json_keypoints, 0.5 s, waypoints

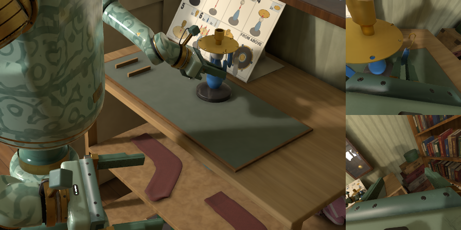R 359 -391 1085, 87 49 -7, 46 -85 -25, 110. L 380 409 857, 81 39 -44, 43 -90 0, 13. Base. Camera 513 -1008 1656, -15 81 -56, 98 21 4
{"right": {"points": [255.1, -450.0, 1093.1, 329.2, -335.7, 1100.7, 389.3, -446.4, 1068.6]}, "left": {"points": [282.3, 362.2, 909.2, 386.8, 393.7, 856.6, 372.4, 423.6, 856.5]}, "base": [0.0, 0.0, 0.000]}

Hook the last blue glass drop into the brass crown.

{"right": {"points": [254.9, -450.0, 1093.1, 329.0, -335.6, 1100.8, 389.1, -446.4, 1068.7]}, "left": {"points": [276.0, 374.7, 903.0, 378.1, 411.8, 851.0, 369.4, 429.8, 850.7]}}
